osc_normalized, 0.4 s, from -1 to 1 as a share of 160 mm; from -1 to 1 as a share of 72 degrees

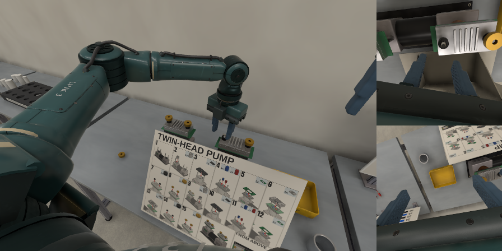R 394 -136 477, 0 0 -100, 0 100 0, 110. L 513 135 238, -1 1 -100, -27 -96 -1, 45. Base. Head 29 40. Camera 104 41 605, 67 37 -64, 48 -88 0

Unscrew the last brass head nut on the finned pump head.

[0.000, 0.000, 0.000, 0.000, 0.000, 0.000, -1.00, 0.132, -0.468, -0.038, -0.004, -0.004, -0.277, 0.19, 0.000, 0.000, 0.000, 0.000, 0.000]
